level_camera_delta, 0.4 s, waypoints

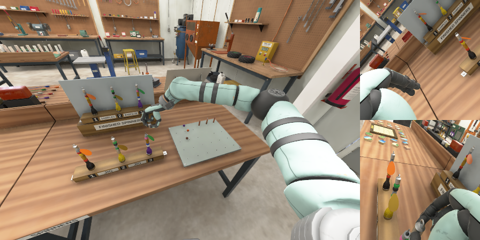R -110 350 372, -13 91 -38, -94 0 33, 3, tips 15 27 90, 16 48 92, 5 38 53. L -459 235 -1, 0 100 0, 34 0 -94, 81, tips 13 10 103, 18 -89 104, 3 -90 105. Base. Head -20 32. Camera 553, 3 63 77, 100 -5 0

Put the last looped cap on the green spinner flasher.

R478514496500485501497t501504499i501495498m500500500 L500500500 B500500500
